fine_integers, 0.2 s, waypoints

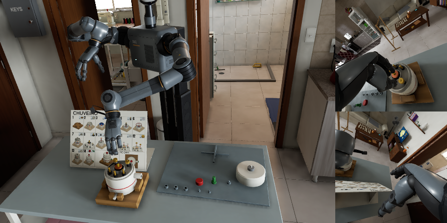R 505 24 1291, 0 0 -100, 100 0 0, 96, tips 17 -13 122, 29 106 123, 6 107 125, -18 107 121. L 656 320 1051, 0 0 -100, -66 -75 0, 19, tips 17 -29 123, 25 -64 124, 6 -65 125, -13 -40 67. Camera 1138 1142 1717, -63 -61 -48, -66 74 -8
50455,2445,129090,22211,22217,-11,9600,1686,-1260,12197,2906,10595,12350,560,10687,12460,-1797,10678,12108,65612,31994,105073,-29376,11003,16,1853,1663,-2948,12327,2510,-6440,12438,560,-6462,12452,-1309,-4017,6687

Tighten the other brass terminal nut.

50479,2427,129079,22203,22225,-9,9600,1683,-1259,12197,2905,10594,12350,560,10685,12460,-1797,10676,12109,65945,31293,103251,-29131,11641,16,1890,1670,-2925,12331,2486,-6463,12443,560,-6492,12407,-1311,-4022,6725
